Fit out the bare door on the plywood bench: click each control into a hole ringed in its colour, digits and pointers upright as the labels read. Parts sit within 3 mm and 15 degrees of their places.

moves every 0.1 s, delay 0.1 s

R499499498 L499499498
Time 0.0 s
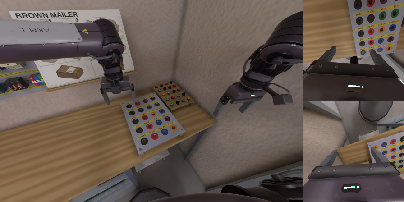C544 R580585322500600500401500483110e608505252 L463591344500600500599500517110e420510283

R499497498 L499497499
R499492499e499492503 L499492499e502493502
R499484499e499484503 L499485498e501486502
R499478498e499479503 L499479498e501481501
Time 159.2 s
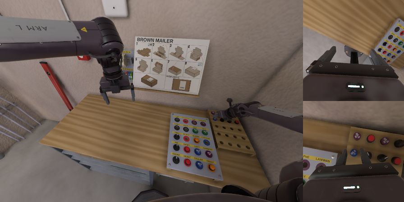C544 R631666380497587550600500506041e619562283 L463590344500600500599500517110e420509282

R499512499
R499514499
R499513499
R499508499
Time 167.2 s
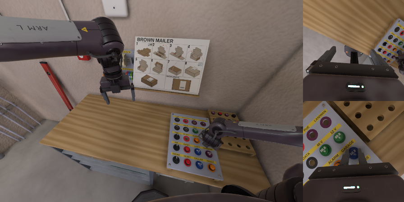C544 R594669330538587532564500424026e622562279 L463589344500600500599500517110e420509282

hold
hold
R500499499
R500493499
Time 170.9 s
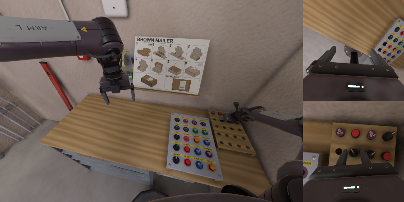C544 R644673377502587550600500496040e618566285 L463589344500600500599500517110e420509281

R499501499
hold
hold
R499498498500500500460
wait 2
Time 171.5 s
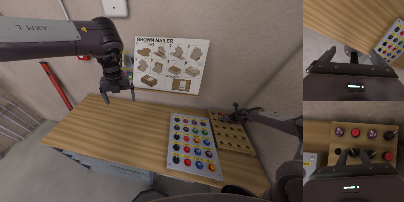C544 R644673377502587550600500496040e617567286 L463589344500600500599500517110e420509282

hold
hold
hold
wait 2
R499489498
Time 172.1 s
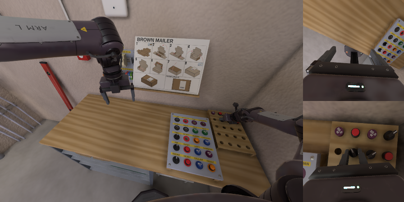C544 R644673377502587550600500496028e617567286 L463589344500600500599500517110e420509282

R499480498
R499471498
R497466498
R487471495500501500500
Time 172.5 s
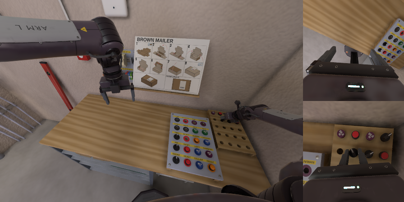C544 R644664377502587550600500496028e621561280 L463589344500600500599500517110e420509281

R475480492500503500500
R463486489500506500500
R456489487500508500500
R452491486500510500500
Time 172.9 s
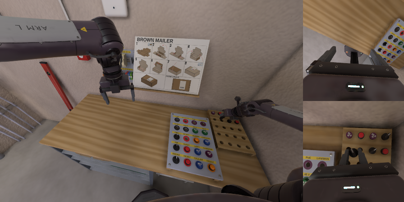C544 R632656374505587550599500490028e624559271 L463589344500600500599500517110e420509282

R452493485500511500500
R453495485500511500500
R453497485500511500500
R452498486500512500500
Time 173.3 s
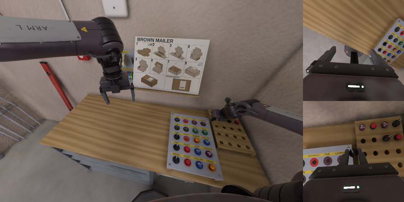C544 R611654368514586548596500473028e625559271 L463589344500600500599500517110e420509282

R452499486500513500500e490498527
R452500485500512500500e485496532
R453500486500512500500
R453502485499511500500
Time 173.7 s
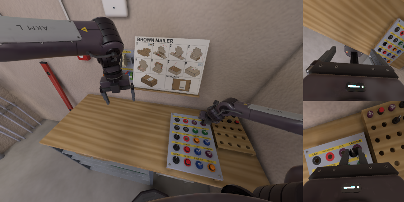C544 R590654362522586545590500456028e620558283 L463589344500600500599500517110e420509282

R453503485499510501500
R458505486500508501500
R465506489500506500500
R475507491500504500500
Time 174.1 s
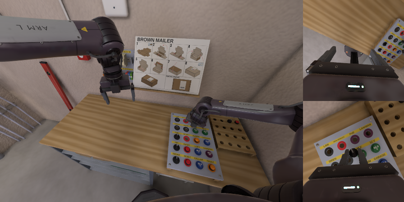C544 R571656356528587541583500445028e609560298 L463589344500600500599500517110e420509282

R483506494500503500500
R491505496
R496503498
hold
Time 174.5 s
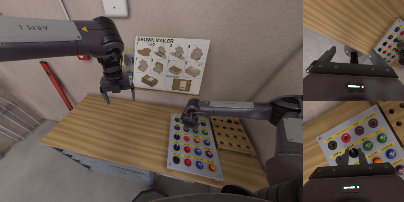C544 R565659355529587540581500442028e605562302 L463589344500600500599500517110e421509282

hold
hold
hold
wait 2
R499503498
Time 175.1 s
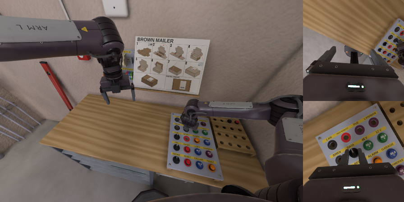C544 R565659355529587540581500442028e605562302 L463589344500600500599500517110e420509282

R499507498
R499509499
R499510499
R499512499e495502505
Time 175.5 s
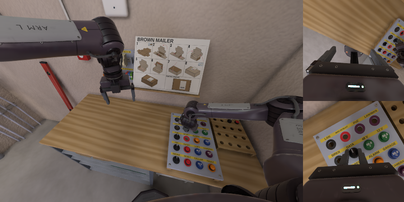C544 R565662355529587540581500442028e605563303 L463589344500600500599500517110e420509282

R499513499
R499513499
R499514498
R500512499
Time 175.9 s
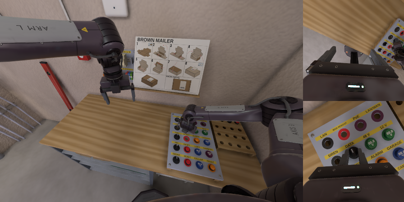C544 R565669355530586541581500442028e603565304 L463590344500600500599500517110e420509282

R499514498
R500515498
hold
hold
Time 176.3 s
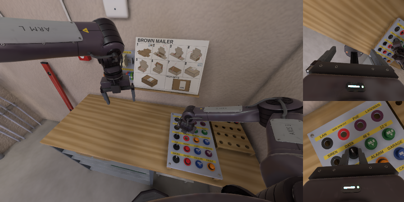C544 R565669357530585542581500441028e602566307 L463590345500600500599500517110e421510284

hold
R499508498
R499501498
R499499499
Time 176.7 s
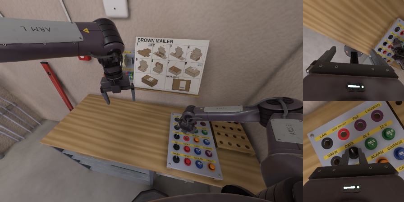C544 R565669356530586542581500441028e602566306 L463590345500600500599500517110e421510284

R499497499
R499496499
hold
hold
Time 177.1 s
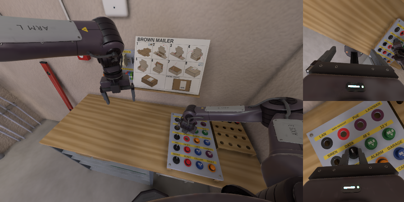C544 R565669354529587540581500441028e603565303 L463589344500600500599500517110e420509281

hold
R499499498
hold
R499499498500500500500
hold
R499499498500500500513
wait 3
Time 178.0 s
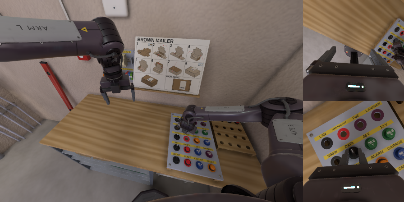C544 R565669355529587540581500441028e603566304 L463590344500600500599500517110e420509281

hold
hold
R500498499
R500493500
R499486500501500500500
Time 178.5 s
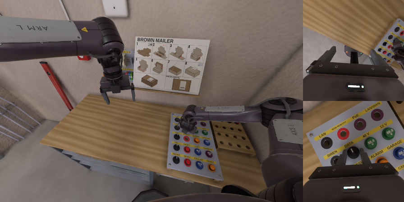C544 R565669354529587540581500441041e603565303 L463590344500600500599500517110e420509282

R499480499
R500477498
R509479501
R521484503501501499500
